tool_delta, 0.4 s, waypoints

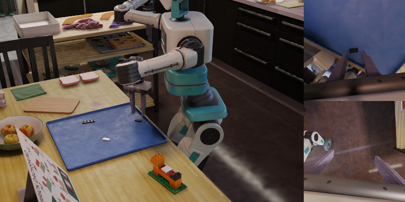R -30 705 2265, 0 100 0, -9 0 100, 128. L -81 869 1558, 0 100 0, -91 0 42, 43. Base. Camera 1682, -1 46 89, 100 2 0

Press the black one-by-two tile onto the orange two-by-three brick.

L501500535500500502500 B500500500
